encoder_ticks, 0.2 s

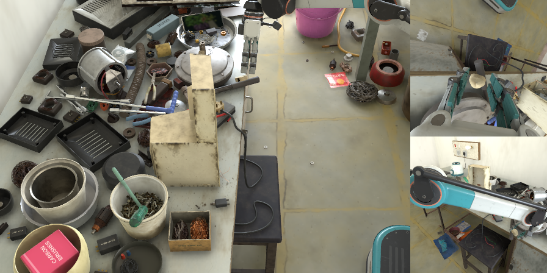R joints 31 77 112 24 104 -35, 773 -328 58, -1 46 -89, -12 88 46, 52. Torso joints 92. Camera 526 963 1114, 21 -65 -73, -96 -26 -5
2399,2929,3324,2319,3228,1649,52,92

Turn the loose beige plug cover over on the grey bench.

2395,2935,3338,2320,3226,1654,52,92
